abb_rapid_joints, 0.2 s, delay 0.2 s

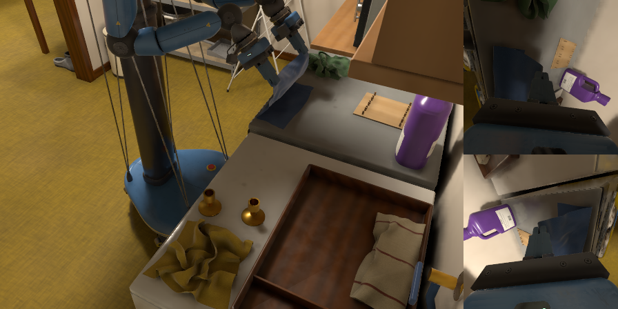R joints -29 -14 123 -20 -72 -61, 460 -88 1001, 67 0 -74, -74 0 -67, 2. L joints -17 -16 124 -12 -67 -72, 470 144 995, 67 0 -74, 74 0 67, 2. Torso joints 795. Base. Camera 807 -1042 1610, -34 66 -67, 89 46 0
T_ROB_R: MoveAbsJ [-29.0,-13.6,122.7,-20.1,-71.8,-61.0], vmax, fine, tool0;
T_ROB_R: g_MoveTo 1.8;
T_ROB_L: MoveAbsJ [-16.9,-15.9,123.5,-12.5,-67.2,-72.4], vmax, fine, tool0;
T_ROB_L: g_MoveTo 1.8;
Set_torso [794.7];
Set_base [0.0,0.0,0.0];

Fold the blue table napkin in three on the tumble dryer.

T_ROB_R: MoveAbsJ [-30.8,-14.8,127.3,-20.8,-75.7,-60.7], vmax, fine, tool0;
T_ROB_R: g_MoveTo 2.7;
T_ROB_L: MoveAbsJ [-17.9,-17.5,128.2,-12.9,-70.4,-72.1], vmax, fine, tool0;
T_ROB_L: g_MoveTo 2.9;
Set_base [0.0,0.1,0.0];
